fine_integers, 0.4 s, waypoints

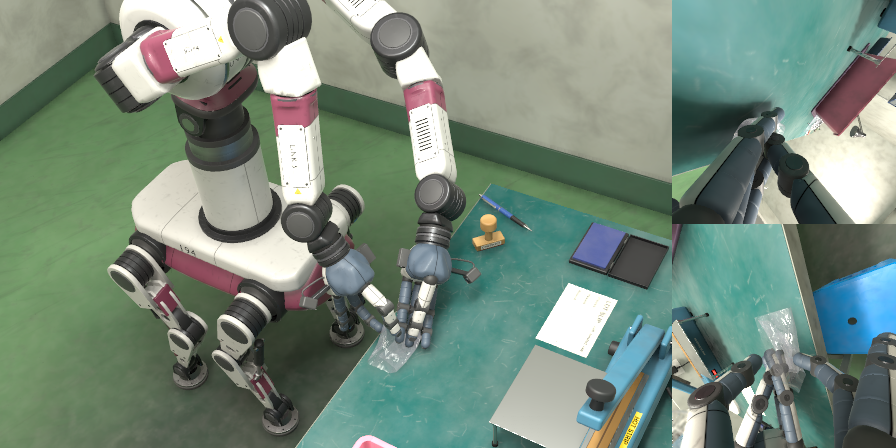R 617 -296 46, 57 -7 -82, -78 24 -57, 35, tips 0 -35 145, 23 99 132, 0 18 145, -23 102 129. L 671 -276 40, 22 -82 -53, 57 -33 75, 0, tips 0 -18 144, 23 -9 155, 0 -27 158, -23 -9 156. Camera 1226 -1113 1268, -46 56 -69, 83 54 -12
61735,-29617,4567,-16037,20949,-5833,3480,0,-3454,14510,2303,9897,13238,0,1796,14471,-2303,10249,12934,67125,-27624,4032,19860,7809,-1335,0,0,-1829,14446,2303,-878,15528,0,-2713,15770,-2303,-942,15558

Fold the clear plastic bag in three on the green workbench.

61783,-29676,4521,-16030,20944,-5849,4913,0,-3421,14463,2303,10285,12880,0,3162,14703,-2303,10202,12950,67100,-27683,3782,19878,7807,-1327,0,0,-3475,13370,2303,-897,15538,0,1998,14379,-2303,-930,15557
